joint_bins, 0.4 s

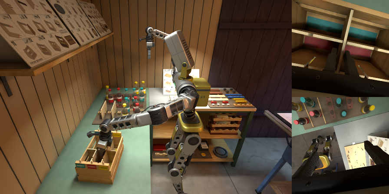R joints 6 138 21 89 -38 111 -165, 301 -356 509, 0 0 -100, 0 -100 0, 110. L joints 98 49 -122 66 -76 55 10, 579 388 94, 25 -2 -97, -8 -100 0, 18. Torso joints 470. Base. Camera 298 1092 826, 2 -89 -45, -100 -2 0

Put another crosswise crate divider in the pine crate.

128 128 128 128 128 128 128 255 132 129 128 130 128 131 129 42 128 128 128 128
